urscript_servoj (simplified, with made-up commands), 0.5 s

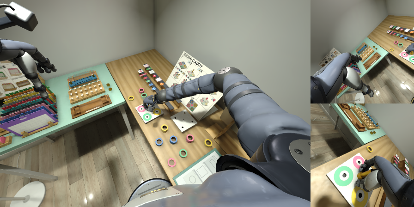R joints 74 32 -120 76 51 -18 46, 592 -153 38, -1 -1 -100, 85 53 -1, 25, tips 15 28 124, 24 68 125, 6 68 125, -10 40 66, -21 39 60. L joints 104 50 -72 122 77 -98 69, 474 172 496, 0 0 -100, -100 0 0, 96, tips 15 12 123, 21 -106 124, 4 -106 125, -13 -107 122, -28 -104 102. Torso joints 844. Base. Head -20 52. Camera 121 -26 728, 58 -21 -79, -34 -94 0
right: servoj([1.2902, 0.5612, -2.0857, 1.3197, 0.8824, -0.3157, 0.8062])
right: rq_move(188)
right: set_thumb([0.015, 0.028, 0.124])
right: set_index([0.024, 0.068, 0.125])
right: set_middle([0.006, 0.068, 0.125])
right: set_ring([-0.010, 0.040, 0.066])
right: set_little([-0.021, 0.039, 0.060])
left: servoj([1.8091, 0.8799, -1.2530, 2.1321, 1.3515, -1.7030, 1.1970])
left: rq_move(0)
left: set_thumb([0.015, 0.012, 0.123])
left: set_index([0.021, -0.106, 0.124])
left: set_middle([0.004, -0.106, 0.125])
left: set_ring([-0.013, -0.107, 0.122])
left: set_little([-0.028, -0.104, 0.102])
set_torso([0.844])
set_base([0.000, 0.000, 0.0000])
set_head([-0.3489, 0.9085])

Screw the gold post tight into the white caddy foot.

right: servoj([1.3428, 0.5345, -2.1841, 1.2878, 1.0154, -0.2158, 0.6887])
right: rq_move(199)
right: set_thumb([0.015, 0.030, 0.124])
right: set_index([0.024, 0.063, 0.125])
right: set_middle([0.006, 0.063, 0.125])
right: set_ring([-0.010, 0.040, 0.067])
left: servoj([1.8078, 0.8815, -1.2532, 2.1315, 1.3513, -1.7017, 1.1953])
set_head([-0.3467, 0.9079])
